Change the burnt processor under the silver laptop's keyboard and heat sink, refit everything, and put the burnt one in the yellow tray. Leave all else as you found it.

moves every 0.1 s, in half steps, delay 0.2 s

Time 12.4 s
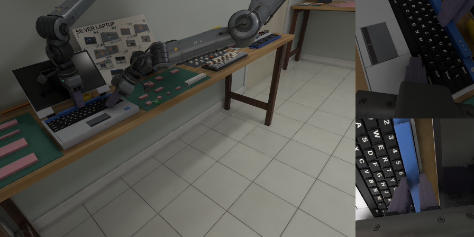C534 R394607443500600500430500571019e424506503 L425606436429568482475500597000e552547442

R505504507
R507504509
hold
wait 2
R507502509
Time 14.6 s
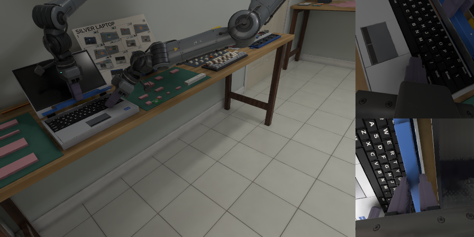C534 R395599443499600500430500571019e422502505 L425606436429568482475500597000e552547442

R562504552
R578504566
R588502570
R590502572
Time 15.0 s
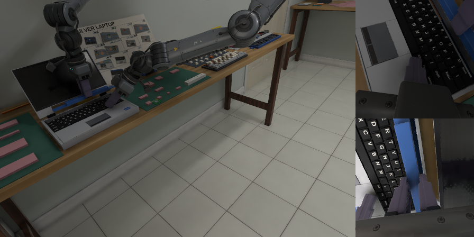C534 R404599451499600500430499571019e419501514 L425606436429568482475500597000e552547442

R590504570
R590504568e497492552
R593504564
R593504558
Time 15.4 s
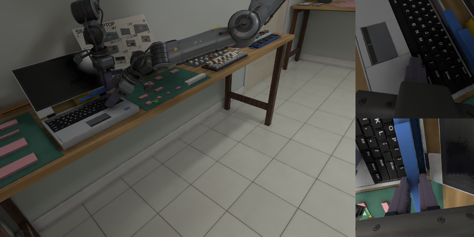C534 R422599466499600500430499571019e417501532 L425606436429568482475500597000e552547442

R596508556
R598508555
R598508551
R599510547
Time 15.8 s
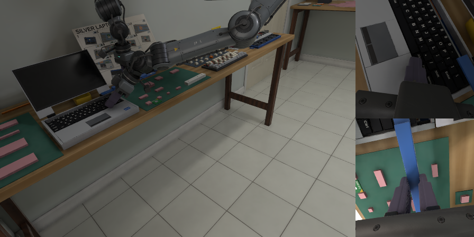C534 R442600479499600500430500571019e417501540 L425606436429568482475500597000e552547441

R597512547
R595514546
R576524538
R546542522e505524476
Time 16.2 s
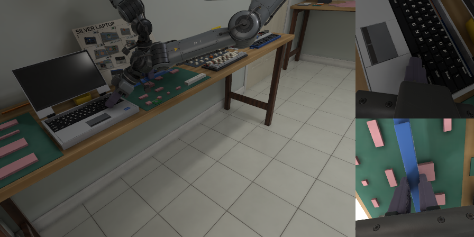C534 R463602490499600500430500571019e418504540 L425606436429568482475500597000e552547441

R519548508
R508542503
R506528503500500500510
R505512505500498500509
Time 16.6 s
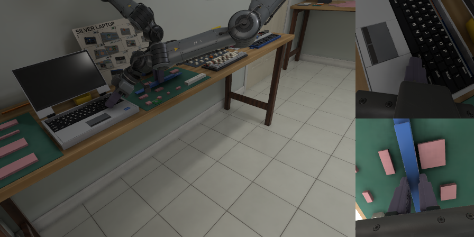C534 R471610493499600500430500571019e419510536 L425606436429568482475500597000e552547442

hold
hold
hold
hold
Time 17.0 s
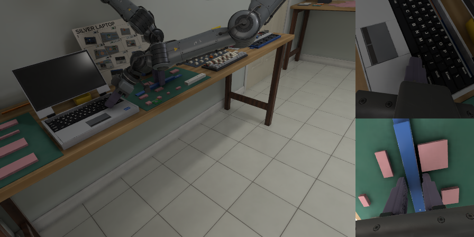C534 R471613494499600500430499571029e419512536 L425606436429568482475500597000e552547442

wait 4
R506500501
hold
hold
hold
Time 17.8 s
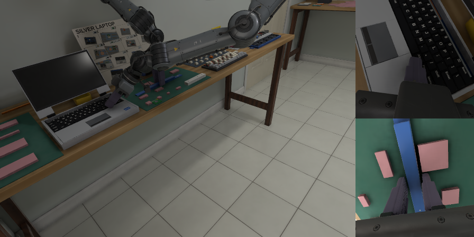C534 R471613493499600500429499571028e419512535 L425606436429568482475500597000e552547442

R506474503
R500448500500506498505
R476442495500532500500
R451448490500562500512
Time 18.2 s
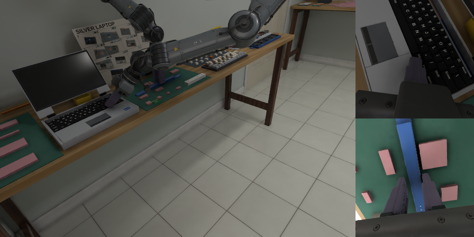C534 R471608493499600500430500571028e419511536 L425606436429568482475500597000e552547442

R432462483500584498500
R420476478500596498509
R419484474502600500500e497476520
R421486470504600501506
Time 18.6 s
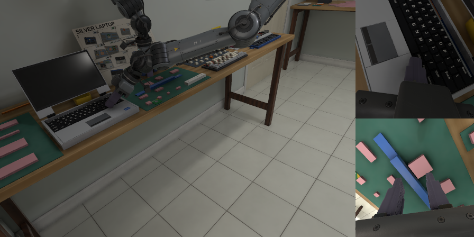C534 R458598489500600500474500597046e418503543 L425606436429568482475500597000e552547442

R424488462504600499500
R429492457504600497507
R434494449507602495500
R441498442507600493506
